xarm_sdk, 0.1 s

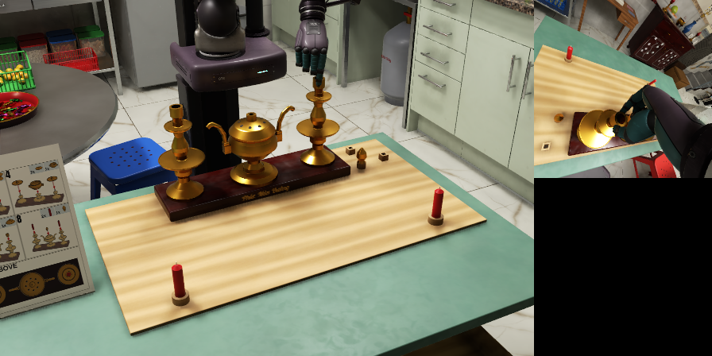R 414 131 260, 0 0 -100, 90 -44 0, 14, tips 15 26 125, 15 64 125, 6 45 69, -10 42 62, -21 40 56. Base. Camera 1680 -517 809, -80 32 -50, 38 92 -3
arm.set_servo_cartesian([413.7, 130.5, 259.6, 179.8, -0.1, 64.1])
arm.set_gripper_position(120)
arm.move_thumb(15.2, 26.1, 124.8)
arm.move_index(15.1, 64.5, 124.9)
arm.move_middle(6.3, 44.8, 68.9)
arm.move_ring(-9.6, 41.9, 62.1)
arm.move_little(-21.1, 40.5, 56.2)
base.move(0.0, 0.0, 0.0)

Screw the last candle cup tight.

arm.set_servo_cartesian([413.9, 131.0, 259.9, 179.9, -0.1, 64.0])
arm.set_gripper_position(172)
arm.move_thumb(15.5, 21.9, 123.7)
arm.move_index(15.2, 69.7, 125.0)
arm.move_middle(6.3, 44.7, 68.5)
arm.move_ring(-9.7, 41.9, 61.7)
arm.move_little(-21.1, 40.5, 55.7)
